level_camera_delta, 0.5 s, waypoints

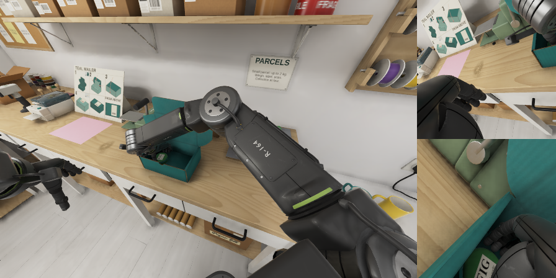R -214 465 428, 0 100 0, 21 0 98, 65, tips 13 0 104, 18 78 106, 3 78 105, -11 79 102, -23 79 90. L -336 310 184, 0 100 0, 41 0 -91, 81, tips 13 10 103, 18 -89 104, 3 -90 105, -11 -90 102, -24 -88 86. Base. Head -24 40. Camera 1346, 0 65 76, 100 0 0

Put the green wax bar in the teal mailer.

R513412484500499500495t500504500i500499500m500499500r500498500l500498501 L500500500500500500500 B500500500 E501500
